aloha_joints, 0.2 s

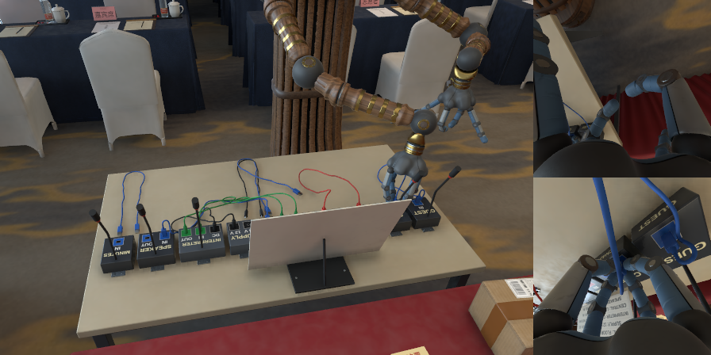R joints -1 65 -83 54 48 -86 56, 803 52 67, 19 -24 -95, 98 5 18, 10, tips 0 -15 177, 17 0 178, 0 14 177, -16 -1 178. L joints 79 64 -97 121 64 -97 -18, 534 381 162, 0 0 -100, -50 87 0, 24, tips 0 22 162, 143 0 160, 0 -22 162, -144 0 160. Torso joints 384. Base. Camera 1771 -590 965, -79 16 -60, 19 98 0
[1.376, 1.118, -1.691, 2.107, 1.118, -1.698, -0.320, 0.12, 0.000, 0.022, 0.162, 0.143, 0.000, 0.160, 0.000, -0.022, 0.162, -0.144, 0.000, 0.160, -0.010, 1.126, -1.452, 0.949, 0.844, -1.498, 0.971, 0.05, 0.000, -0.015, 0.177, 0.017, 0.000, 0.178, 0.000, 0.014, 0.177, -0.016, -0.001, 0.178, 0.384, 0.000, 0.000, 0.000]

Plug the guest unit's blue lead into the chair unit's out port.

[1.376, 1.118, -1.691, 2.108, 1.118, -1.698, -0.320, 0.12, 0.000, 0.021, 0.162, 0.147, 0.000, 0.156, 0.000, -0.022, 0.162, -0.146, 0.000, 0.157, -0.010, 1.124, -1.454, 0.946, 0.840, -1.492, 0.972, 0.06, 0.000, -0.016, 0.176, 0.018, 0.000, 0.177, 0.000, 0.016, 0.177, -0.018, -0.001, 0.177, 0.384, 0.000, 0.000, 0.000]
